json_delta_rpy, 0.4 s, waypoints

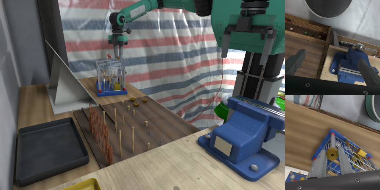R 369 -604 171, 0 0 -100, -40 92 0, 23. L 323 100 283, 0 0 -100, 0 100 0, 110. Base. Camera 911 373 387, -55 -74 -39, -81 59 2

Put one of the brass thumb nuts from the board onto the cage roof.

{"right": {"position": {"x": 0.5, "y": -0.2, "z": -1.3}, "rotation": {"roll": 0.0, "pitch": 0.1, "yaw": 12.1}, "grip": 0.30}, "left": {"position": {"x": 0.1, "y": -0.1, "z": 0.0}, "rotation": {"roll": -0.1, "pitch": 0.0, "yaw": 0.0}}, "base": {"forward": -0.1, "left": 0.1, "turn_left": 0.0}}
